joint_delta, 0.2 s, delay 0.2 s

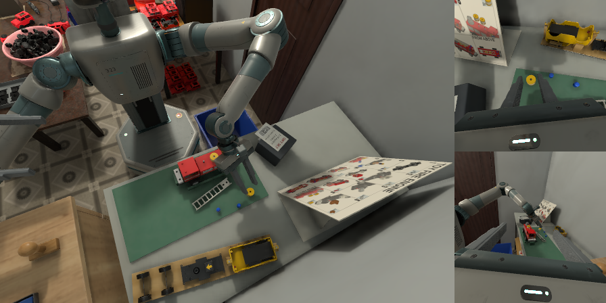R joints 48 54 11 120 -57 75 -8, 464 -269 1094, 30 94 -13, 95 -31 -3, 128. L joints 125 32 -126 106 -110 65 95, 744 223 857, 64 17 -75, 27 -96 0, 40. Torso joints 448. Base. Camera 866 8 1556, -36 27 -90, 46 88 8

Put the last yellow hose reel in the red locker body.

R502500499499500500500500 L483503501493483492497504 B500500500
